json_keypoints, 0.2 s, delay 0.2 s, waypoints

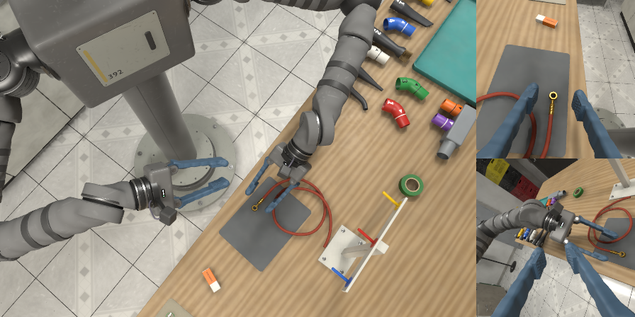R 434 44 256, 14 91 -39, 69 -37 -62, 32. L 500 118 64, 20 -69 -69, -96 -28 0, 54. Camera 635 -16 1025, -26 14 -96, 51 86 -2
{"right": {"points": [416.5, -64.7, 302.3, 415.6, 54.0, 271.4, 451.4, 34.9, 239.6]}, "left": {"points": [475.5, 201.2, 147.3, 464.2, 107.7, 64.3, 535.1, 128.4, 64.2]}}

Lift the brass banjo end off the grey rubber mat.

{"right": {"points": [416.5, -64.8, 302.0, 415.6, 54.0, 271.4, 451.5, 34.9, 239.6]}, "left": {"points": [476.5, 197.4, 135.5, 480.9, 108.3, 52.5, 521.0, 120.2, 52.5]}}
